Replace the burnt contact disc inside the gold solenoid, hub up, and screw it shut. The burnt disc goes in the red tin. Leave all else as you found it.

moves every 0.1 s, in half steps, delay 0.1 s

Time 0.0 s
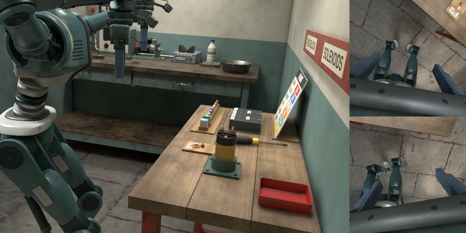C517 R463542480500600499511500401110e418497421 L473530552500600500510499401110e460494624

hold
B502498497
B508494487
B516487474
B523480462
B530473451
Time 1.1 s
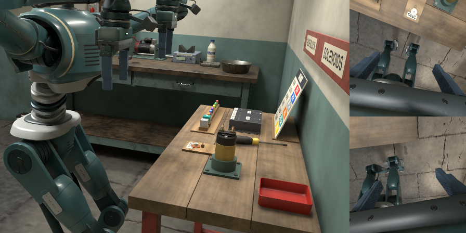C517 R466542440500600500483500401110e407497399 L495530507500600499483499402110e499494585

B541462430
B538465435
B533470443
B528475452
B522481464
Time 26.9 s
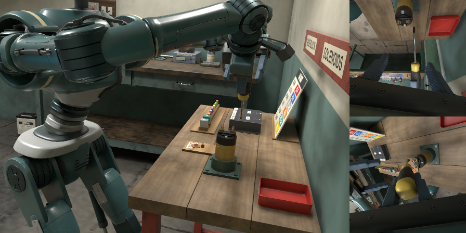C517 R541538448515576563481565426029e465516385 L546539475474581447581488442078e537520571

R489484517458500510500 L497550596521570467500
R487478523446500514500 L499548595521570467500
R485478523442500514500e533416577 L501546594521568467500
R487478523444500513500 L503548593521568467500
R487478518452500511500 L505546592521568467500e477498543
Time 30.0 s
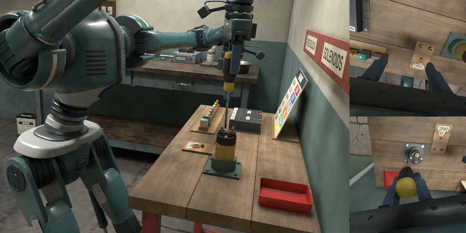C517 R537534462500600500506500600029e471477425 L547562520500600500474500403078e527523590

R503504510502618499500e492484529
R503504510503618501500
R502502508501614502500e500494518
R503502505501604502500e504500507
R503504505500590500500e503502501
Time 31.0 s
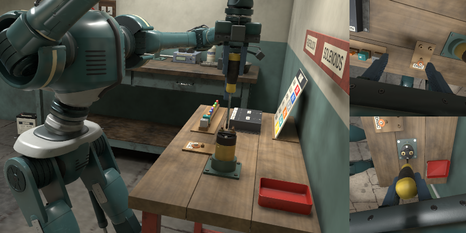C517 R538536465500600500599500489029e471474432 L547562520500600500474500403078e527523590

hold
hold
R500502500
R499506498
R499508498
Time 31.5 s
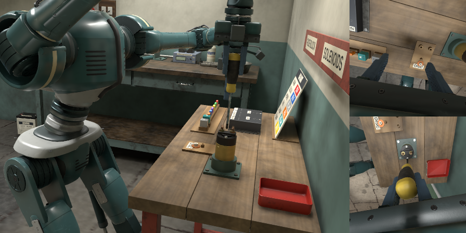C517 R538536465500600500599500488029e471474432 L547562520500600500474500403078e527523590

R498510496
R500510496
R500510496
R501510497
R500510500
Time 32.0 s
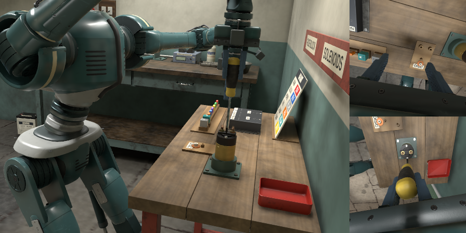C517 R538538464500600500599500488029e471475431 L547562520500600500474500403078e527523590

R500508500
R501506502
R501504502
R501504502
R501506502
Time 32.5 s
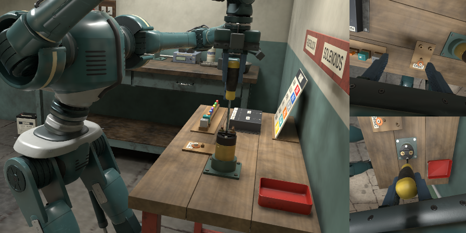C517 R538540464500600500599500488029e471476430 L547562520500600500474500403078e527523590

R501506502
R499506503
R501506502502500499500
R500500500500500500500
hold
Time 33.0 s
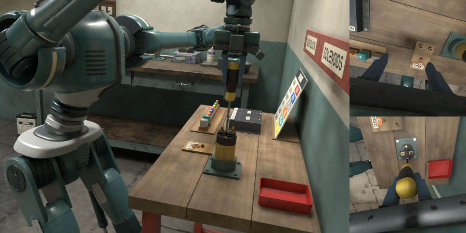C517 R538541464500600499599500488029e472476431 L547561520500600500474500403078e527523590

hold
hold
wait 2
R500502500502500499500
R500506500
hold
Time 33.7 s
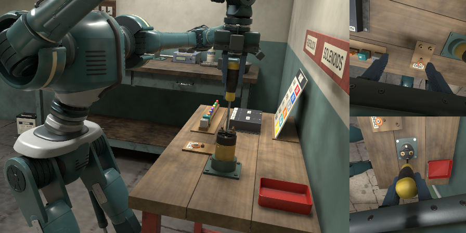C517 R538541464500600500599500488029e471476430 L547561520500600500474500403078e527523590

hold
R501506502500456500500
R501508502500412500500
R503508501500392500500
R503508501500388500500
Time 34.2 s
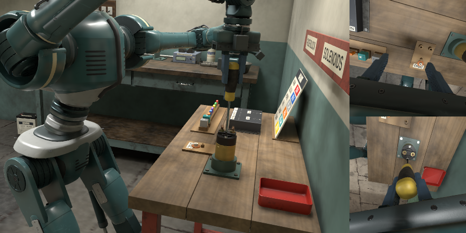C517 R538541465500600499596500526029e472477429 L547562520500600500474500403078e527523590

R501508502500388500500
R501508502500390500500
R500508500501390502500
R500508500501388502500e509520486
R498506501500390500500
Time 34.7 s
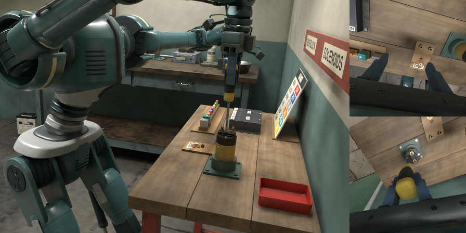C517 R538541465501600500532500595029e475483424 L547562520500600500474500403078e527523590

R496506502498388501500
R498506501498390501500
R499508498499388503500
R497508499498388501500
R496508497498390501500
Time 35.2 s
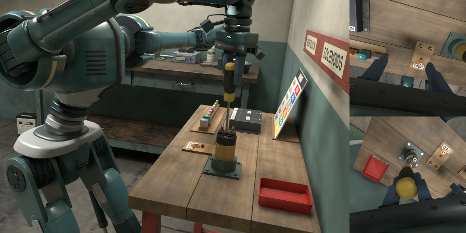C517 R538541466501600500438500579029e477488421 L547561520500600500474500403078e527523590

R498508496498390501500
R498508496498390501500
R498508496498388501500e507516496
R498508496498390501500e508514498
R500510496498390501500e507516496
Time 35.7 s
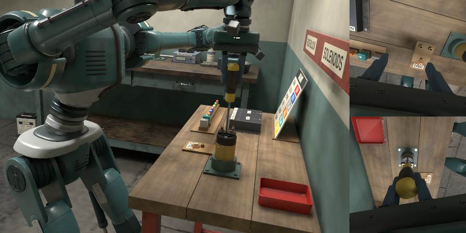C517 R538541466501600501400501492029e479492418 L547562520500600500474500403078e527523590

R500510496497390499500
R500510496497388499500
R501510497497390499500
R501510497497390499500
R501510497497396499500
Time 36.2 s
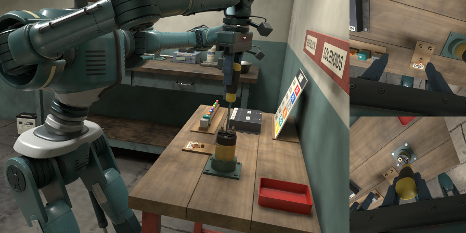C517 R537541465500600501451501413029e480496417 L547561520500600500474500403078e527523590

R501510497498434501500
R501510497498472501500
hold
hold
R501502497
R501496497
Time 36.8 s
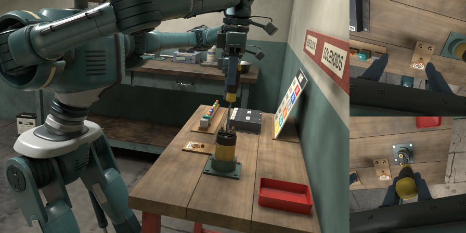C517 R537541465500600501489501401029e481498416 L547561520500600500474500403078e527523590

R501492497
R502488499498506501500
R501490502500534500500
R501494502500568500500
R500498500500598500500e496482505
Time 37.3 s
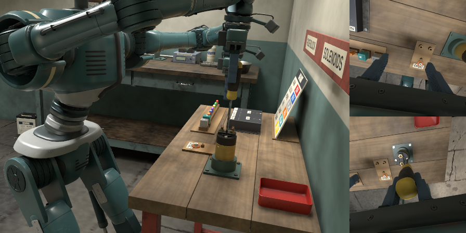C517 R538539465500600500479500402029e481497418 L547561520500600500474500403078e527523590

R501500502501614502500
R502500504500620500500
R503498501500620500500
R503498501500620500500
R503500501501620502500e493480508
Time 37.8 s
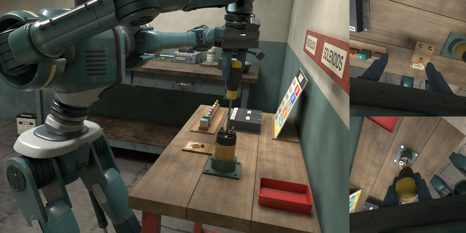C517 R538539465500600500407500463029e479493419 L547562520500600500474500403078e527523590

R501500502501620502500
R502500499500622500500
R502500499500622500500
R502500499500620500500
R502498499500620500500e490478512
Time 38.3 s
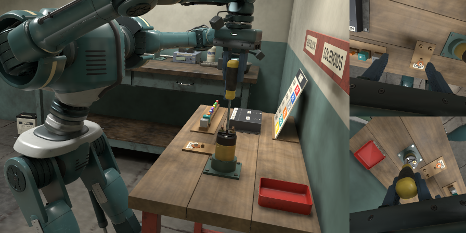C517 R538539465500600500424500565029e478489421 L547562520500600500474500403078e527523590

R500498500500620500500
R499498498501624502500
R499500498501622502500
R501500497501622502500
R499500498500622500500e487474518
